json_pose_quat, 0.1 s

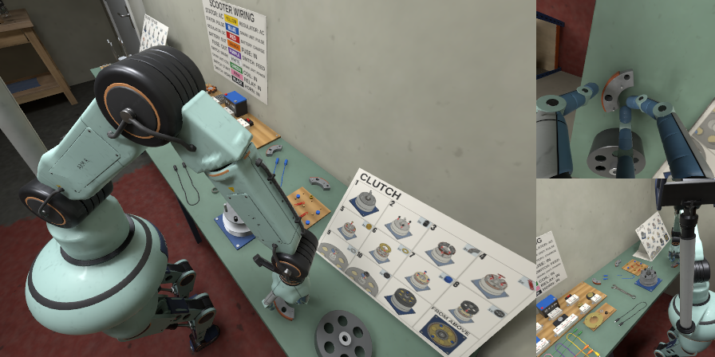R 279 -387 47, 0 1 -100, 99 -15 0, 31, tips 0 -51 147, 8 5 146, -9 5 147. Base. Camera 109 -535 736, 41 55 -73, 79 -61 -2
{"arm": {"position": [0.279, -0.387, 0.047], "rotation": [0.002, -0.759, -0.651, -0.004], "gripper": 0.031, "thumb": [0.000, -0.051, 0.147], "index": [0.008, 0.005, 0.146], "middle": [-0.009, 0.005, 0.147]}, "base": [0.000, 0.000, 0.000]}

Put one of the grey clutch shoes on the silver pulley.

{"arm": {"position": [0.278, -0.386, 0.038], "rotation": [0.002, -0.757, -0.654, -0.003], "thumb": [0.000, -0.051, 0.146]}}
